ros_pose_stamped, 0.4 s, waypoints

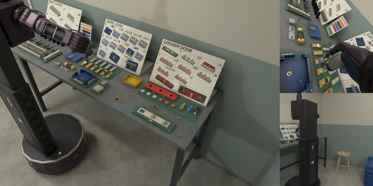R 332 -229 928, 0 0 -100, 70 72 0, 7, tips 14 26 104, 13 52 106, 5 38 53, -8 36 47, -18 35 42. Base. Camera -493 -1262 1803, 59 43 -68, 58 -81 0
pose: {position: {x: 0.3324, y: -0.2290, z: 0.9275}, orientation: {x: 0.377, y: 0.926, z: 0.000, w: 0.000}}
gripper: {position: 0.0067}
thumb: {thumb_x: 0.0136, thumb_y: 0.0257, thumb_z: 0.1044}
index: {index_x: 0.0135, index_y: 0.0519, index_z: 0.1058}
middle: {middle_x: 0.0054, middle_y: 0.0380, middle_z: 0.0527}
ring: {ring_x: -0.0082, ring_y: 0.0363, ring_z: 0.0468}
little: {little_x: -0.0181, little_y: 0.0347, little_z: 0.0424}
base: {forward: 0.0000, left: 0.0000, turn_left: 0.000}

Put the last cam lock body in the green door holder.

pose: {position: {x: 0.3317, y: -0.2306, z: 0.9272}, orientation: {x: 0.377, y: 0.926, z: 0.001, w: 0.000}}
gripper: {position: 0.0000}
thumb: {thumb_x: 0.0147, thumb_y: 0.0349, thumb_z: 0.1016}
index: {index_x: 0.0141, index_y: 0.0431, index_z: 0.1033}
middle: {middle_x: 0.0054, middle_y: 0.0380, middle_z: 0.0526}
ring: {ring_x: -0.0082, ring_y: 0.0364, ring_z: 0.0465}
little: {little_x: -0.0179, little_y: 0.0347, little_z: 0.0424}
base: {forward: -0.0066, left: -0.0398, turn_left: 0.000}
